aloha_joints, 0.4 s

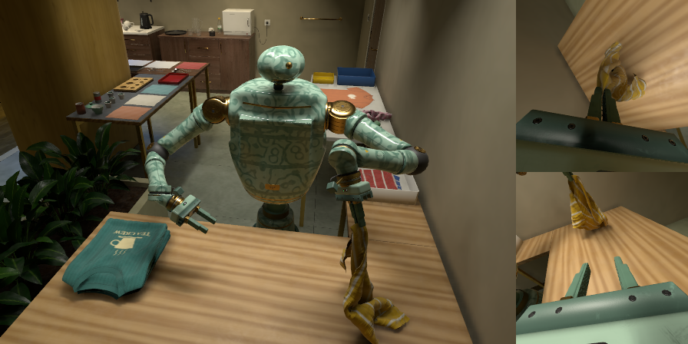R joints 18 55 -27 107 130 -59 -54, 429 -183 1026, 24 90 -37, 97 -25 1, 44. L joints 74 53 -62 122 112 -145 62, 467 304 1133, 38 32 -87, -67 -55 -50, 4. Torso joints 414. Base. Camera 1331 146 1801, -85 -15 -51, -17 99 0
[1.289, 0.930, -1.085, 2.125, 1.963, -2.532, 1.087, 0.04, 0.315, 0.955, -0.479, 1.859, 2.276, -1.027, -0.939, 0.40, 0.414, 0.000, 0.000, 0.000]

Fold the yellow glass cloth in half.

[1.629, 0.856, -1.331, 2.269, 2.020, -2.518, 1.155, 0.00, 0.315, 0.955, -0.479, 1.858, 2.281, -1.030, -0.939, 0.40, 0.414, 0.000, 0.000, 0.000]
